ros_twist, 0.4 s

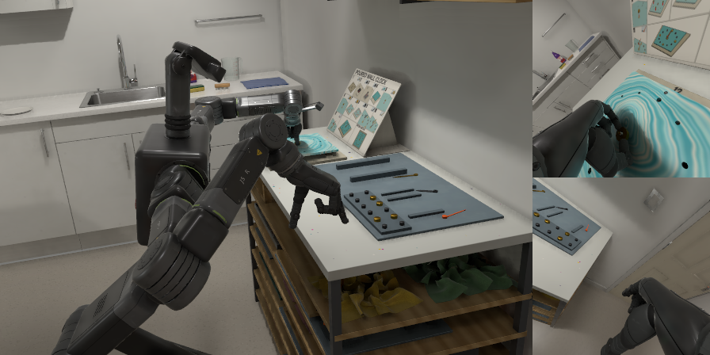R 339 -338 186, 0 1 -100, 100 0 0, 65, tips 15 -9 124, 15 99 126, 7 44 74, -10 40 66, -21 39 60. L 424 651 39, 0 0 -100, -6 -100 0, 10, tips 18 -30 107, 18 -63 108, 7 -45 62, -10 -43 56, -22 -42 51. Base. Camera 181 -1267 645, 6 93 -36, 99 -9 -7

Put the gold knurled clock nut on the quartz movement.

right_twist: {linear: {x: -0.001, y: 0.002, z: 0.001}, angular: {x: 0.00, y: 0.00, z: 0.00}}
right_gripper: {position: 0.065}
right_thumb: {thumb_x: 0.000, thumb_y: 0.000, thumb_z: 0.000}
right_index: {index_x: 0.000, index_y: 0.000, index_z: 0.000}
right_middle: {middle_x: 0.000, middle_y: 0.000, middle_z: 0.000}
right_ring: {ring_x: 0.000, ring_y: 0.000, ring_z: 0.000}
right_little: {little_x: 0.000, little_y: 0.000, little_z: 0.000}
left_twist: {linear: {x: 0.002, y: 0.004, z: -0.001}, angular: {x: -0.01, y: -0.01, z: -1.88}}
left_gripper: {position: 0.000}
left_thumb: {thumb_x: 0.000, thumb_y: 0.000, thumb_z: 0.000}
left_index: {index_x: 0.000, index_y: 0.000, index_z: 0.000}
left_middle: {middle_x: 0.000, middle_y: 0.000, middle_z: 0.000}
left_ring: {ring_x: 0.000, ring_y: 0.000, ring_z: 0.000}
left_little: {little_x: 0.000, little_y: 0.000, little_z: 0.000}
cmd_vel: {linear: {x: 0.000, y: 0.000}, angular: {z: 0.000}}
